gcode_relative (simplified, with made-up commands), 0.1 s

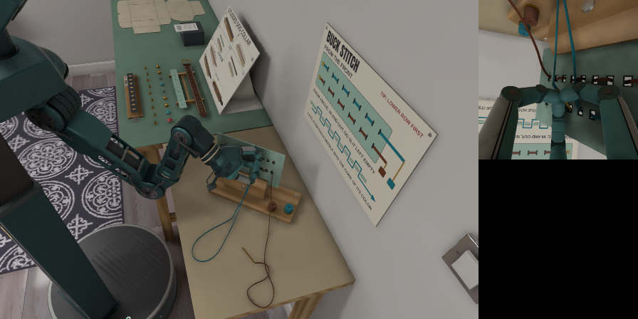R 369 -451 167, 73 -45 -51, 65 68 34, 0, tips 0 -5 138, 10 6 138, -6 3 138. Base. Camera -194 -753 889, 56 37 -74, 59 -81 4

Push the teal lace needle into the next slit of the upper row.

G91 G1 X0.6 Y0.2 Z-0.2 A0.8 B-1.4 C0.0 S6.0
